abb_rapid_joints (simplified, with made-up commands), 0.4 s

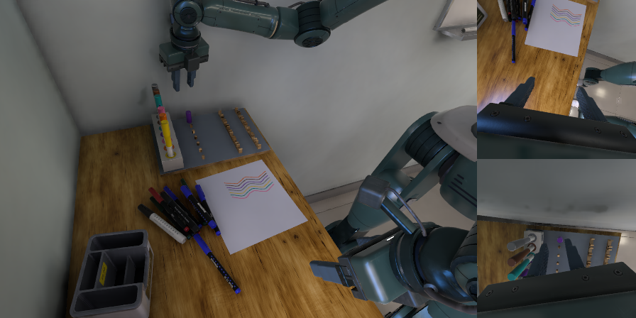R joints 16 45 4 81 28 -97 68, 429 -564 137, 5 -27 -96, -98 -19 0, 32. L joints 60 34 -89 108 71 -54 -19, 373 -1 131, 0 -50 -87, -100 2 -1, 80. Torso joints 466. Base. Camera 603 86 501, -34 -63 -70, -89 45 4
T_ROB_R: MoveAbsJ [16.0,45.1,3.8,81.3,27.8,-96.8,67.6], v10, fine, tool0;
T_ROB_R: g_MoveTo 31.8;
T_ROB_L: MoveAbsJ [60.1,34.0,-88.9,107.9,70.8,-54.1,-19.3], v10, fine, tool0;
T_ROB_L: g_MoveTo 80.0;
Set_torso [465.6];
Set_base [0.0,0.0,0.0];

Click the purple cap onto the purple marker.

T_ROB_R: MoveAbsJ [13.2,41.8,2.8,75.2,25.3,-87.9,67.1], v200, fine, tool0;
T_ROB_L: MoveAbsJ [60.1,34.0,-88.9,107.8,70.7,-54.1,-19.2], v10, fine, tool0;
Set_base [-0.1,-0.1,0.0];
